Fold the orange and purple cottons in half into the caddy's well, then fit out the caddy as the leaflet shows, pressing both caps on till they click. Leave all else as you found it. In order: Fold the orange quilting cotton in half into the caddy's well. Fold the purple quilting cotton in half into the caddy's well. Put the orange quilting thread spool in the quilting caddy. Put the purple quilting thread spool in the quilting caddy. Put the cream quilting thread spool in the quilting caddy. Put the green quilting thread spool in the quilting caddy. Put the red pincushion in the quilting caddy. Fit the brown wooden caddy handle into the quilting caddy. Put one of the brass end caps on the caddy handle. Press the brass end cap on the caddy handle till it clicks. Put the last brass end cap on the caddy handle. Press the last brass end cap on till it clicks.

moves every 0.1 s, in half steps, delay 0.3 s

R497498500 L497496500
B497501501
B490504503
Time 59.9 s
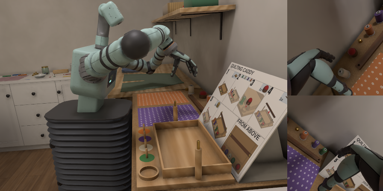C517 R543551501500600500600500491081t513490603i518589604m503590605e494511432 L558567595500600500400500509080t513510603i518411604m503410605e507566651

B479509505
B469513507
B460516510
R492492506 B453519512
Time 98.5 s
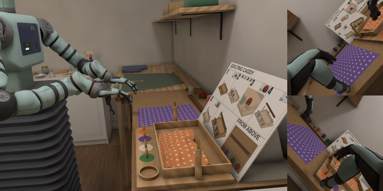C517 R474576472540591506590460515066t512500604i518578605m503579605e397544401 L478576517534594498406534506070t512502604i518419605m503420605e410548587

hold
hold
hold
R496518498500500497500 L510518500t500501500i500499500m500498500
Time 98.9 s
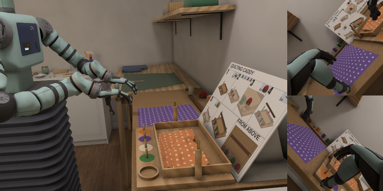C517 R474576472540591506590460515066t512500604i518578605m503579605e397544401 L477576517534594498406534506070t512502604i518419605m503420605e410548588

R492538499501500494500 L523540501t500503500i500497500m500497500
R489556498503500493500 L533556502t500503500i500497500m500497500
R489564495501500492500 L538564503i500498500m500498500e516492484
R489558495 L535558505t500502500i500498500m500497500
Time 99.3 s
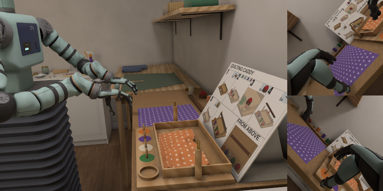C517 R474579472541591506590458515066t512500604i518578605m503579605e395546402 L479579517534594498406534505071t512503604i518419605m503419606e410547587

R491542497501500494500 L526542502
R493520500e495504503 L513520501
R496504501e504498499
Re503498500
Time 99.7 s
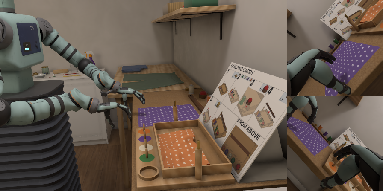C517 R472592471545589507588454514066t512500604i518578605m503579605e389551404 L487593517534594498406534505078t512506604i518415605m503415606e413547583

hold
R498500501t501501500i500499500m500499500 L498502501
R500512500500500497500 L497522500
R500522500501498494500 L497542500
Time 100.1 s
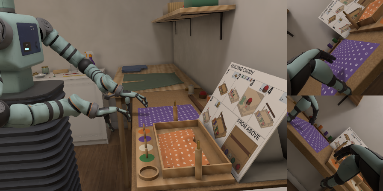C517 R472594471547588507587453514066t512500604i518578605m503579605e389550404 L488594517534594498406534506079t512507604i518415605m503414606e413546582

R498516501501498494500 L497544500
R498504501 L498540501
L498530501e502502489
L496522501
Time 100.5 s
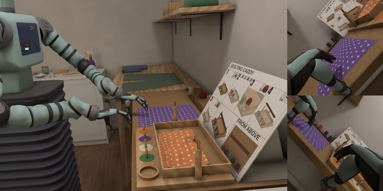C517 R472598470549587508586451515065t513501604i518578605m503578605e388552405 L488601517534594498406534506079t512507604i518415605m503414606e412548580

L488510501
L483506500500500500500
L481502501
L477500502m501506501
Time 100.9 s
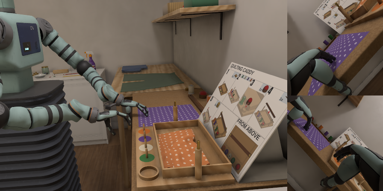C517 R472598470549587508585450515065t513501604i518578605m503578605e388552405 L488607517534594498406534506080t512507604i518414605m503413605e412549578

L476500500i500505502m501507501
L476500500i500506502m501508501
L476500500i500507502m501509501
L476502500i500507502m500509501
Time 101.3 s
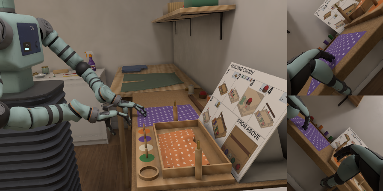C517 R472598470549587508585450515065t513501604i518578605m503578605e388552405 L485607517535594498407535506080t512507604i518411604m503409605e409550579

L476502500m500509501
L476502500i500506502
L476502500i500506501m500509501e495502506
L476504500i500506501
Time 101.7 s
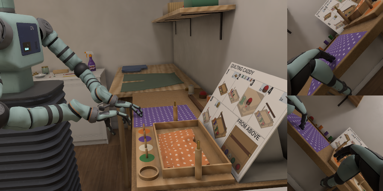C517 R472598470549587508585450515065t513501604i518578605m503578605e388552405 L480607517535593498407536506080t512507604i518413605m504412605e406553581

L483504500
Li500506501
Lm500510501
hold
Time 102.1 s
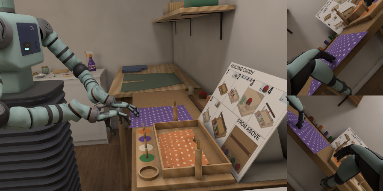C517 R472598470549587508585450515065t513501604i518578605m503578605e388552405 L476607516536593498407536506080t512507604i518414605m503412605e404553582

hold
R500498503 L493492505t501498500m500505500
R502500506500502497500t500501500 L495482511500500500500t501494502i500507502m500504501
R506508523502502489500 L499488527501496487500t501489502i500508501m500503500
R510518539505500482500 L501498543501492473500t500492501m500501500
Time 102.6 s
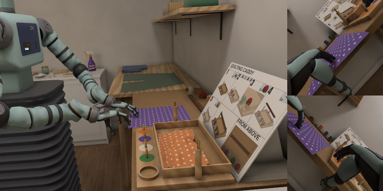C517 R472598471549587508585450515065t513501604i518578605m503578605e388552406 L475606516535594498407535506078t512506604i518416605m503415605e404553583

R513522547504500478500 L501506553502492467500t500501499i500497499m500499500
R514524549503500476500i500499500m500499500e504528558 L500510556500492466500t500502499i500498500m500501500e474508518
R514524549504500478500 L501510558500490466500t500505499i500499499m500502500e478508513
R513524547504500478500 L502512555500490466500t500499500i500503500m500505500e478510503
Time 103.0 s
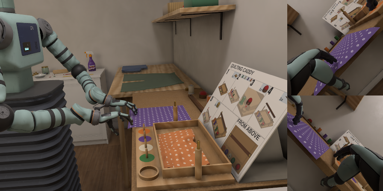C517 R475601476557581510580442513064t513501604i518578605m503578605e387556411 L476606523547588500412547502064t513497606i518423606m503418605e401555586

R514522544502500479500 L504510551500492466500t500498500m500505500
R513518540503500481500t500503500i500497500m500497500 L504508544502492467500i500504500m500505500
R513510525503500483500t500504500m500499500 L506504530500496476500m500505500
R512500511502498486500t500502500m500498500 L508498514500498483500t500498500i500503500m500505500
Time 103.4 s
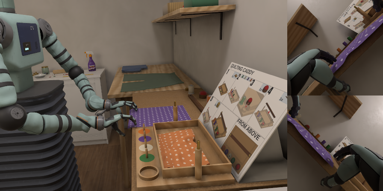C517 R479607488572569512568427511063t513502604i518577605m503577605e390562428 L478608537570571504429571496065t513500605i518423606m503421605e394557588

R512494504504500488500t500501500i500498500 L509494503501498487500i500503500m500505500
R509494499502500489500t500505500i500496500m500497500 L509492499502500489500t500496500i500504500m500505500
R503494498t500502500i500497500m500498500 Lt500493500i500504500m500504500
R500494500t500505500i500494500m500495500 L500494500t500492500i500504500m500505500
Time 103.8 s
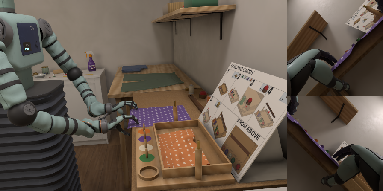C517 R482608492578561513560420510058t513504604i518574605m503575605e393562435 L480609541580560506440580495059t513498605i518426606m504426605e394558586

R497492500t500505500i500495500m500495500 L497494500t500493499i500504500m500504500
R494492499i500495500m500495500 L496494501t500493499i500504500m500505500
R494494499t500504500i500495500m500495500 L494494499t500497500i500505500m500504500
R496494498t500504500i500495500m500495500 L494492499t500496500i500505500m500505500
